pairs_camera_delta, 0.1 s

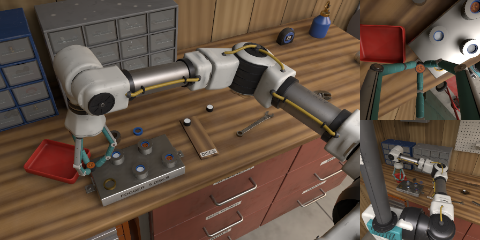R -225 113 765, -14 70 70, 73 55 -40, 19, tips 0 -16 199, 14 8 199, -14 8 199. Camera 725, 4 -69 -72

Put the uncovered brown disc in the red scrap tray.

position x=-60 y=-27 z=+21 rotation rx=-0.9 ry=-3.6 rz=+5.5 grip=-15 thumb thumb_x=+0 thumb_y=+7 thumb_z=-2 index index_x=-10 index_y=-6 index_z=-4 middle middle_x=+10 middle_y=-6 middle_z=-4
